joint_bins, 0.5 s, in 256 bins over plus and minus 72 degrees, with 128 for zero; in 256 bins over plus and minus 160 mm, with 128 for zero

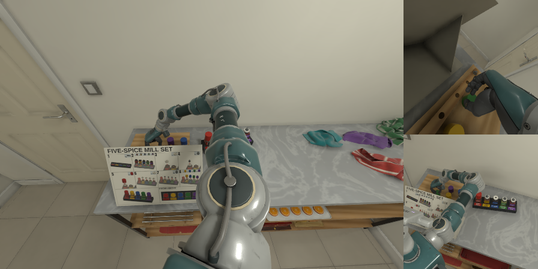R joints 79 77 -110 75 135 -37 -66, 501 -460 103, -2 0 -100, 81 58 -1, 15, tips 15 32 123, 23 62 124, 6 63 124, -10 40 64, -22 39 58. Torso joints 846. Base. Head -70 45. Camera 82 -83 710, 24 -67 -71, -94 -34 0

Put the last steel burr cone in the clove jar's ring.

122 119 131 119 134 127 120 52 127 122 130 128 132 129 128 131 129 128 128 130 128 127 130 128 128 128 128 128 128
